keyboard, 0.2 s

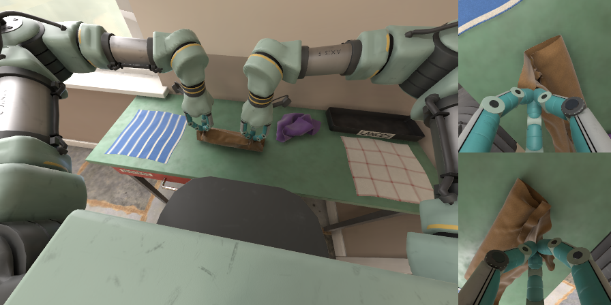R 80 398 338, 1 100 7, -16 7 -98, 0, tips 0 -5 148, 9 6 147, -5 4 147. L -90 396 376, 1 100 6, 16 -7 98, 0, tips 0 5 147, 6 -5 146, -4 -3 145. Base. Head 10 56. Camera 1243, 0 83 56, 100 0 0

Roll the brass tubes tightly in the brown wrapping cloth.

R> z47 L> f1 z45
